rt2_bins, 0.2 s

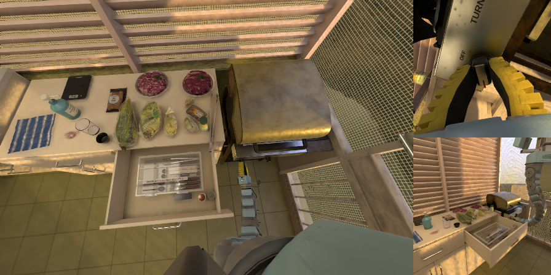R 197 -329 703, 71 -70 1, -42 -44 -79, 16. Base. Camera 257 -41 1618, 24 -27 -93, -75 -67 0

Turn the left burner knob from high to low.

0 127 129 127 130 127 128 240 128 128 128
